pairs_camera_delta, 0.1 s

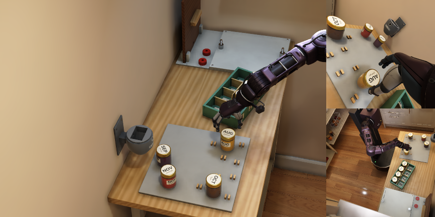R 229 65 1885, 4 75 66, -100 7 -1, 64, tips 13 1 105, 20 77 105, 6 77 105, -9 34 55, -18 32 50. Base. Camera 1417, -4 -75 -66

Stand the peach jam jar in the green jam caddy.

position x=+0 y=+6 z=+5 grip=-2 thumb thumb_x=+0 thumb_y=+2 thumb_z=+0 index index_x=-1 index_y=-1 index_z=+0 middle middle_x=+0 middle_y=-1 middle_z=+0 ring ring_x=+0 ring_y=+0 ring_z=+0 little little_x=+1 little_y=+0 little_z=-1 | base forward=+0 left=+0 turn_left=+0.0
